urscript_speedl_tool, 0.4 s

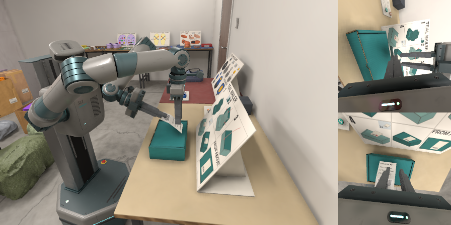R 26 395 694, 0 100 1, -14 1 -99, 34. L -38 401 734, 89 44 -12, 44 -90 -6, 0. Base. Camera 1367, -2 46 89, 100 4 0

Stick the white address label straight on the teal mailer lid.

speedl(in_tool([0.000, 0.001, 0.000, 0.00, 0.00, 0.00]), a=5) # right
rq_move(186) # right
speedl(in_tool([-0.030, -0.003, -0.002, 0.00, 0.00, 0.00]), a=5) # left
rq_move(255) # left
set_base([0.000, 0.000, 0.000])
